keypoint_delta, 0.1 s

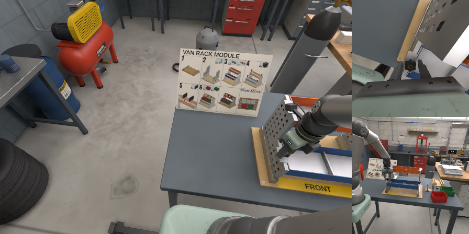R 383 542 276, 0 100 0, 94 0 35, 40. Base. Camera 681, 0 78 63, 100 0 0

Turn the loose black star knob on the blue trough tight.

R500500500516500477485500523 B500500500
